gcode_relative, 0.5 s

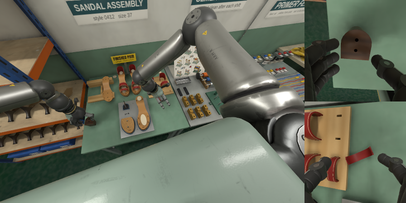R 519 -231 94, 21 -48 -85, -98 -3 -22, 73, tips 0 -47 145, 23 100 132, 0 43 147, -23 102 129. L 486 298 89, 0 1 -100, -11 -99 -1, 50, tips 0 35 145, 23 -33 147, 0 -33 147, -23 -32 146. Base. Head -19 58. Camera 121 -21 707, 50 -17 -85, -33 -94 0

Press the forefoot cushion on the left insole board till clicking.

T1 G91 G1 X5.7 Y1.3 Z-19.2 A-9.1 B8.4 C14.7 S76.3
T1 M100 (thumb) 0.0 -1.4 -0.4
T1 M100 (middle) 0.0 1.5 0.0
T1 M100 (ring) 0.0 -0.9 -0.2
T2 G91 G1 X0.0 Y0.4 Z-0.1 A0.0 B0.0 C0.0 S50.5
